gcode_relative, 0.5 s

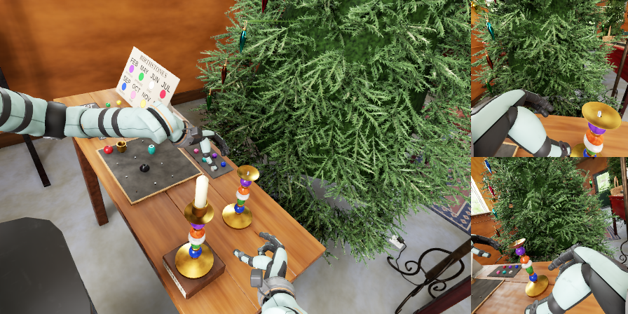R 464 -148 153, 0 91 -43, 100 0 0, 42, tips 13 1 105, 13 76 106, 5 36 63. L 540 75 192, 32 -55 -77, -86 -51 0, 54, tips 13 -8 104, 20 -75 105, 6 -74 105. Base. Camera 172 -323 662, 56 52 -64, 76 -63 15

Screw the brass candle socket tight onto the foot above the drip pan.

T1 G91 G1 X71.7 Y62.0 Z-70.5 A-7.9 B-0.2 C0.0 S37.4
T1 M100 (thumb) 0.0 -3.9 -0.2
T1 M100 (index) 0.0 4.6 -0.1
T1 M100 (middle) 0.0 0.0 1.1
T2 G91 G1 X-37.7 Y103.1 Z-35.3 A9.2 B5.8 C2.7 S44.6
T2 M100 (thumb) 0.0 -0.6 -0.1
T2 M100 (index) -0.1 3.2 0.1
T2 M100 (middle) -0.3 0.3 0.1
